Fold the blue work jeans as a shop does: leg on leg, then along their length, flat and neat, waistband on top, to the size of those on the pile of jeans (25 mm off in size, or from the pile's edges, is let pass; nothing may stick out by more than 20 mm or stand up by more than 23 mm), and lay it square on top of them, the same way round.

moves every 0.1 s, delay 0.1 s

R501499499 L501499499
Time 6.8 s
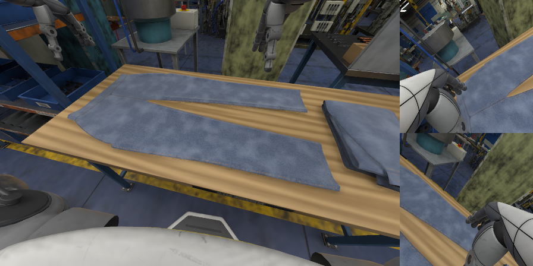C551 R540534342500600500515500599104t509490633i525612635m507613635r489613631e618510299 L406538365500600500485500401104t509510633i525388635m506387635r489387631e358545289 E509551

E491500
E467499
E433497
E399496
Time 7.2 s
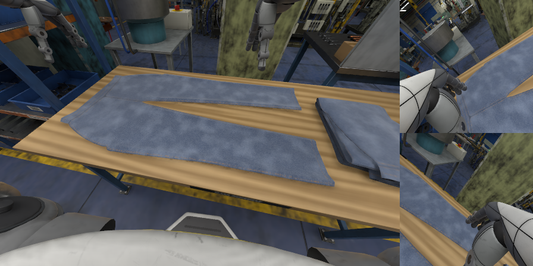C550 R533534344500600500509500600104t509490633i525612635m507613635r489613631e613510307 L397538359500600500491500400104t509510633i525388635m506387635r489387631e354545280 E505551

E374495
E363495
E369495
E390496
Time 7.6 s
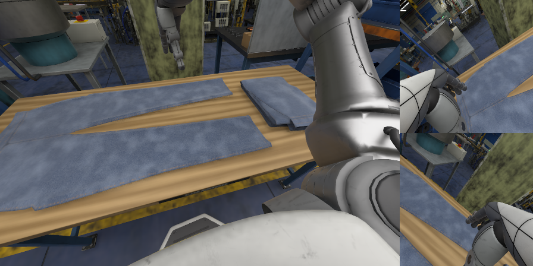C549 R474534345500600500460500591104t509490633i525612635m507613635r489613631e562510351 L348539293500600500540500409104t509510633i525388635m506387635r489387631e348545203 E476549

E425497
hold
hold
hold
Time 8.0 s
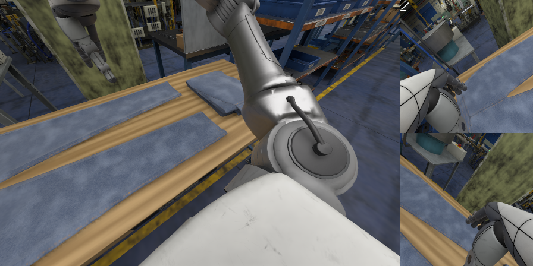C548 R440535331500600500433500574104t509490633i525612635m507613635r489613631e521511364 L336539242500600500567500426104t509510633i525388635m506387635r489387631e365545156 E458549

hold
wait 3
R502497500 L502496499
R502491500e499493500 L502490499e499492501
R502483500e499484500 L502482500e499484501
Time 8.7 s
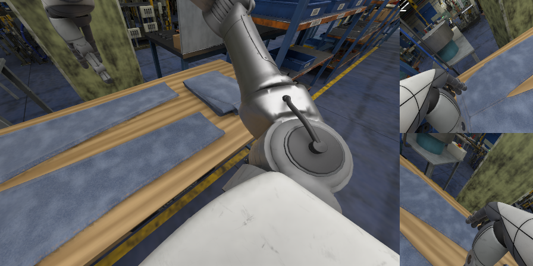C548 R439534330500600500432500573104t509490633i525612635m507613635r489613631e520510364 L336539240500600500568500427104t509510633i525388635m506387635r489387631e366545155 E457549

R502476499e499478500 L502475500e499477502
R502473499e499477499 L502472500e499476503
R501475500e499479499 L501474500e499478503
R501480500e499482500 L501479500e499481502
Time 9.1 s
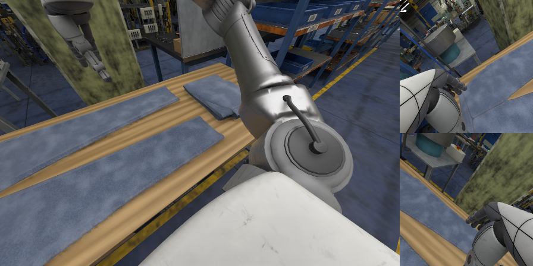C548 R439534330500600500432500573104t509490633i525612635m507613635r489613631e520509364 L336538240500600500568500427104t509510633i525388635m506387635r489387631e365543155 E457549

R502482500e499483501 L502482500e499483501
R502480500e499481501 L502480500e499481501
R502477500e499479500 L502476499e499478501
R502478500e499480500 L502477499e499480501
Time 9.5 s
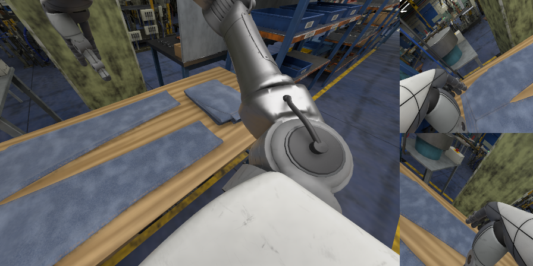C548 R439533330500600500432500573104t509490633i525612635m507613635r489613631e520510364 L336537240500600500568500427104t509510633i525388635m506387635r489387631e366544155 E457549

R502481500e499482501 L502481500e499482501
R501488500e500486502 L502488500e500487500
R501495500
hold
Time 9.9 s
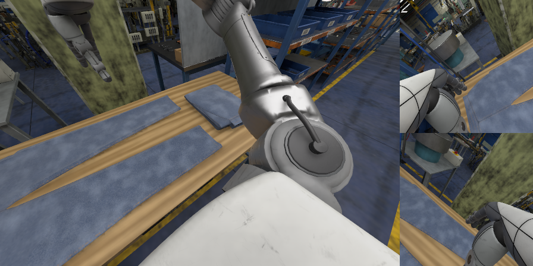C548 R439534330500600500432500573104t509490633i525612635m507613635r489613631e520510364 L336538240500600500568500427104t509510633i525388635m506387635r489387631e366545155 E457549

L501499500
hold
hold
B502502499
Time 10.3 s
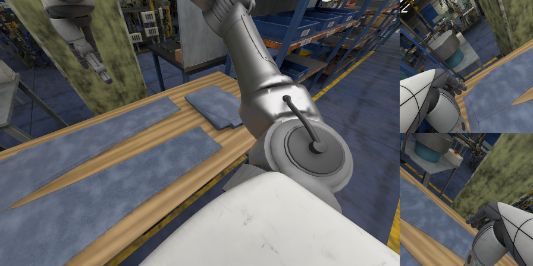C548 R439535330500600500432500573104t509490633i525612635m507613635r489613631e520511364 L336539240500600500568500427104t509510633i525388635m506387635r489387631e366545155 E457549

B509509496
B520520490
B530531485
B537537482
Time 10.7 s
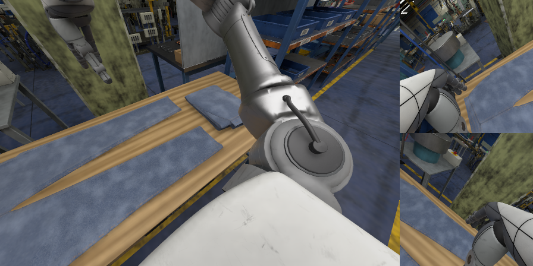C548 R438534330500600500432500573104t509490633i525612635m507613635r489613631e517511364 L336538240500600500568500427104t509510633i525388635m506387635r489387631e361545156 E457549

B538539482
B535536483
B528528486
B517517491
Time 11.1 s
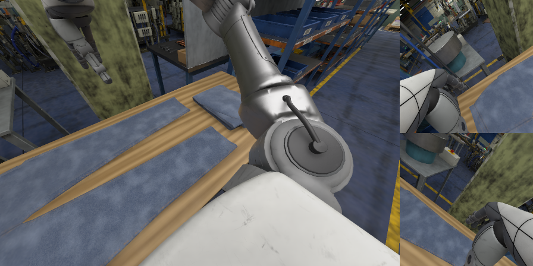C548 R439535330501600500432501573104t509490633i525612635m507613635r489613631e521510364 L336539240501600500568499427104t509510633i525388635m506387635r489387631e367545155 E457549

hold
hold
hold
hold
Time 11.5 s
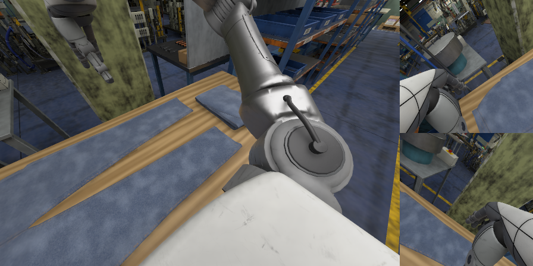C548 R439535330500600500432500573104t509490633i525612635m507613635r489613631e521510364 L337538240500600500568500427104t509510633i525388635m506387635r489387631e366545154 E457549

hold
hold
hold
hold
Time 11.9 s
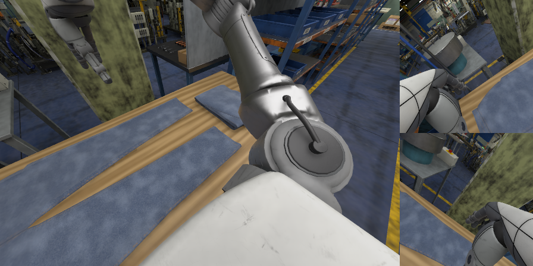C548 R438535330501600500432500573104t509490633i525612635m507613635r489613631e520510364 L336539240501600500568500427104t509510633i525388635m506387635r489387631e366545155 E457549

hold
hold
E501500
E516500
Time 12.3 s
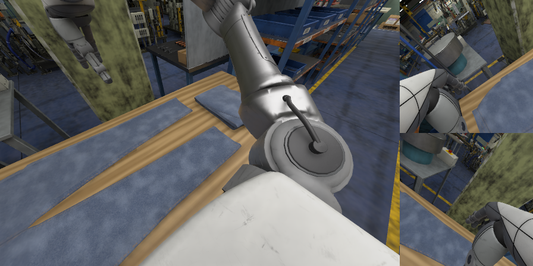C548 R439535330500600500432500573104t509490633i525612635m507613635r489613631e520510364 L336538240500600500568500427104t509510633i525388635m506387635r489387631e365545155 E457549

E544500
E579500
E609500
E624500
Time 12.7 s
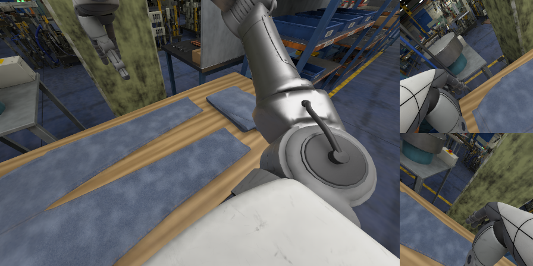C548 R453535338500600500443500582104t509490633i525612635m507613635r489613631e538510360 L339539262500600500557500418104t509510633i525388635m506387635r489387631e357545174 E465549

E622500
E600500
E565500
hold
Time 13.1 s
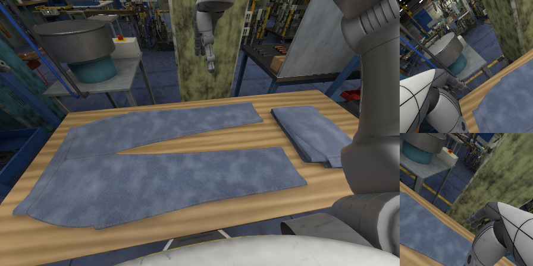C549 R510535348500600500489500599104t509490633i525612635m507613635r489613631e596510327 L374539335500600500511500401104t509510633i525388635m506387635r489387631e347545249 E493549

hold
hold
hold
hold
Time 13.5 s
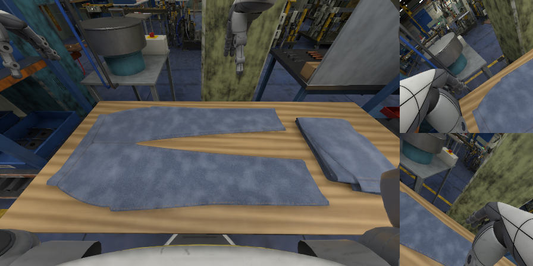C549 R523535346500600500500500600104t509490633i525612635m507613635r489613631e606510315 L387539349500600500500500400104t509510633i525388635m506387635r489387631e350545267 E500549

hold
R505503502t500501500i500499500m500499500r500499500e505498496 L501503501t500499500i500501500m500501500r500501500e500499499
R510508506t501505501i500495501m500495500r500495500e511497492 L500507505t501495501i500505501m500505500r500505500e500498497
R516514511t501508500i500492500m500492500r500492500e516504491 L500512509t501492500i500508500m500508500r500508500e499497496
R520519515t502509500i500491500m500490500r500490500 L499517512t502491500i500509500m500510500r500510500e500503500
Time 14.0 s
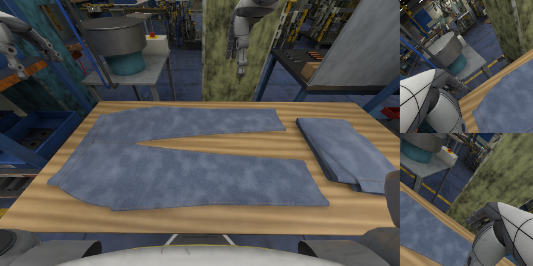C549 R526537348500600500500500600099t509494634i525608636m507609635r489610631e608510314 L387541351500600500500500400099t509506634i525391636m506391635r489390631e350545266 E500549

R525524519t502510500i500491500m500490500r500490500 L499522515t502490500i500509500m500511500r500510500e501511505
R527526522t502510500i500491500m500489500r500490500 L498525518t502490500i500510500m500511500r500511500
R528528523t502510500i500490500m500489500r500490500 L498526519t502490500i500511500m500511500r500511500
R529528523t500505500i500498500m500499500r500495500 L498527519t500495500i500502500m500501500r500506500
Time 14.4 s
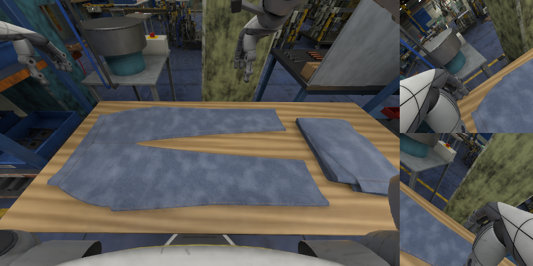C549 R535547356500600500500500600073t511506634i525596636m506596635r489596631e616516310 L385551358500600499500499400073t511494634i525405636m506405635r489404631e350548267 E500549

R529527522t501520499i499490500m500495500r500495500 L498526518t501480499i500509500m500505500r500505500
R529527522t500501500i500498500m500497500r500498500 L498526518t500499500i500502500m500503500r500502500
R529528523t500499500i500500499m500499500r500497500 L498525519t500495500i500503500m500503500r500502500e506522513
R528528523i501501500m500498500 L498526519t499506500m500502500e508524516
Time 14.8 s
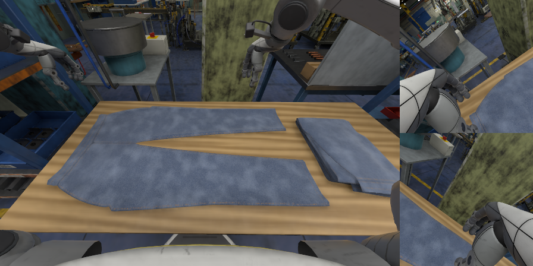C549 R547559366500600499500501600057t513517634i524589636m506590635r489591631e624524306 L384562366500600499500499400056t513483634i525412636m506410635r489410631e352555270 E500549

R528528523 L498526519m500501500e508523514
R528528523 L498526519
R528528522i500499500 L498526518
R528528522 L498526518
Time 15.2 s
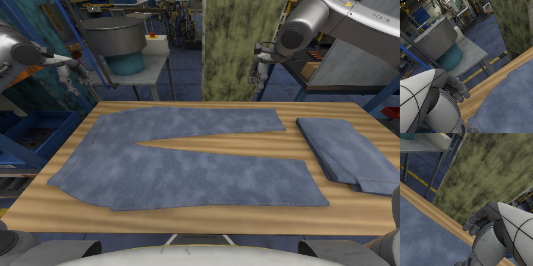C549 R558571376500600499500501600060t512513634i525589636m506589635r489589631e630531303 L383573374500600499500499400059t513486634i525411636m506411635r489410631e354563275 E500549

R528527523 L497526519
R528528523 L497526519
R528528523 L498526519
R528528522 L498525518
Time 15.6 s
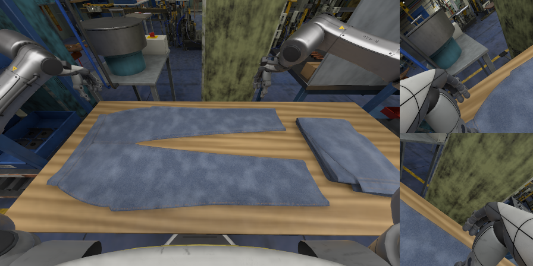C549 R570583386500600499500501600060t512513634i525589636m506589635r489589631e633538301 L381584383500600499500499400059t513487634i525411636m506411635r489410631e357569279 E500549

R528528523 L497526518
R527528523 L497526518
R527528523 L497526519
R528527523 L497526519
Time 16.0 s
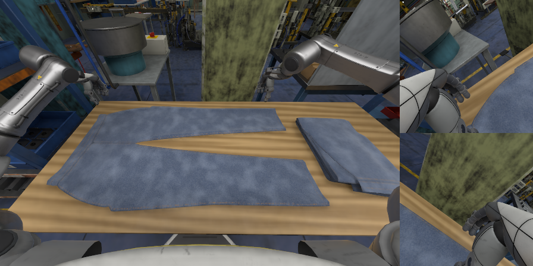C549 R581595396500600499500501600060t512513634i525589636m506589635r489589631e633544300 L380595391500600499500499400059t513487634i525411636m506411635r489411631e361574284 E500549

R528527523 L498526519
R527527522 L498525519
R524524520 L498523517
R520521518 L498520514
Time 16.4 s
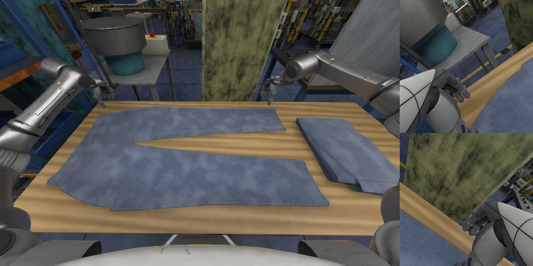C549 R592607405500600499500501600060t512513634i525589636m506589635r489589631e632551302 L379607399500600499500499400059t513487634i525411636m506411635r489410631e366579289 E500549

R515515514 L498515510
R510511509 L498510507
R505504504
hold
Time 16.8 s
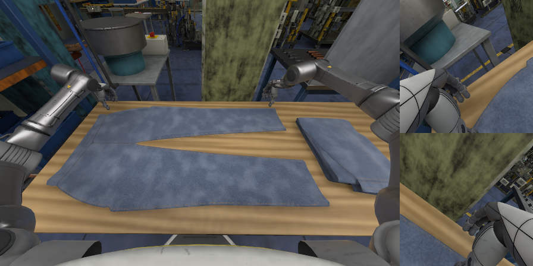C549 R598613411500600499500501600060t512513634i525589636m506589635r489589631e629556304 L378612403500600499500499400059t513487634i525411636m506411635r489411631e369582292 E500549

R500498499
hold
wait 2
R499498499
hold
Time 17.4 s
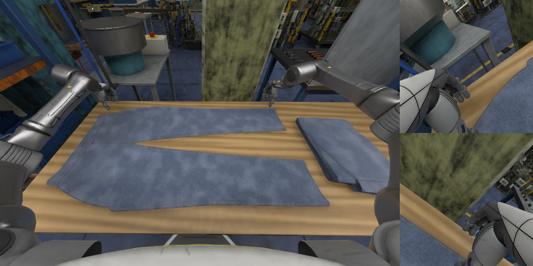C549 R599613411500600500500500600060t512513634i525589636m506589635r489589631e629556304 L378613404500600500500500400059t513487634i525411636m506411635r489411631e369582292 E500549

hold
hold
R500501497 L501500497
R500503496 L501502496
R500505495 L500505495
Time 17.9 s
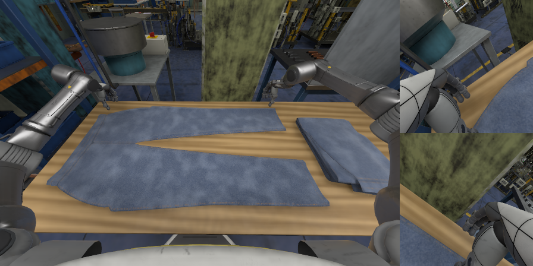C549 R598613411500600500500500600060t512513634i525589636m506589635r489589631e629556304 L378613403500600500500500400059t513487634i525411636m506411635r489411631e369582292 E500549

R500507494 L500507495
R501510493 L501510493
R502511492 L501511492
R502511491 L501511492
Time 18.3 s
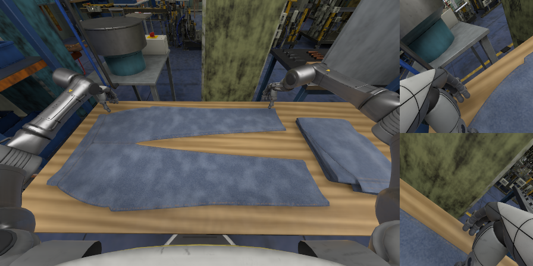C549 R598616409500600500500500600060t512513634i525589636m506589635r489589631e630557303 L378615402500600500500500400059t513487634i525411636m506411635r489411631e369584290 E500549

R501511492 L501511493
R500512493 L501512494
R500513495500500501500 L500513496
R500512498 L500512498
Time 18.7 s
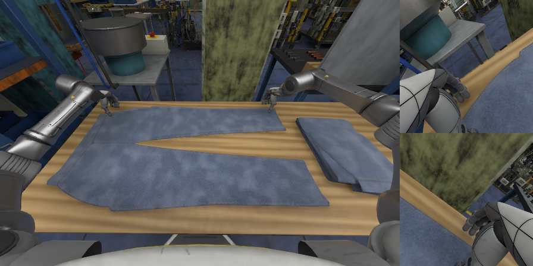C549 R599621406500600500500500600060t512513634i525589636m506589635r489589631e632559301 L379621399500600500500500400059t513487634i525411636m506411635r489411631e368587287 E500549

R500510499 L500510499
R500508499 L500507499
R500505498 L500505499
hold
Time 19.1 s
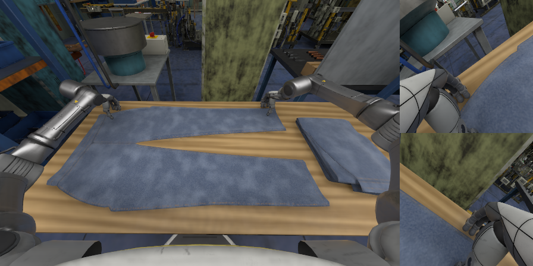C549 R599626406499600500500500600060t512513634i525589636m506589635r489589631e632561301 L379626399500600500500500400059t513487634i525411636m506411635r489411631e369589286 E500549

L500500499
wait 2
R500500499 L500500499
R500501499 L500501499
R500502499 L500501499
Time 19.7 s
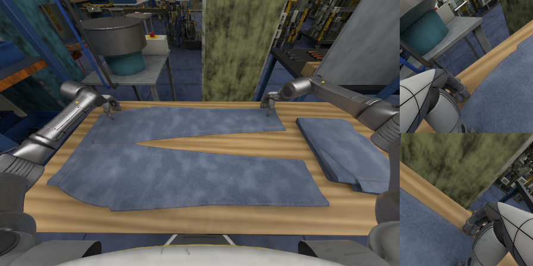C549 R599627406499600500500500600060t512513634i525589636m506589635r489589631e632562301 L379627399500600500500500400059t513487634i525411636m506411635r489411631e369589286 E500549

R500502499 L500501499
hold
L501501499
hold
Lt500501501
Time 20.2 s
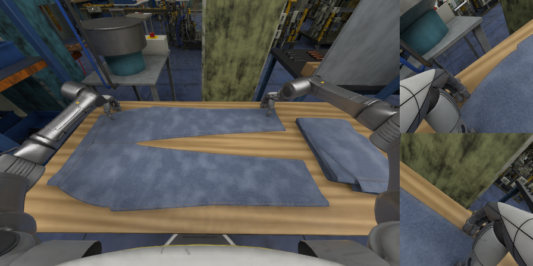C549 R599627406499600500500500600060t512513634i525589636m506589635r489589631e631562301 L379627399500600500500500400059t513486634i525411636m506411635r489411631e369590287 E500549

Rt500502500i500498500m500498500r500498500 L500501499t500499501i500501500m500502500r500502500
R500502498t501505500i500495500m500495500r500495500 L500501498t501495500i500505500m500505500r500505500
R500502497i500495500m500495500r500495500 L500501497m500505500r500505500
R500502496i500495500m500495500r500495500 L500501496i500505500m500505500r500505500
R500502496t501505500i500495500m500495500r500495500 L500501496t501496500i500505500m500505500r500505500
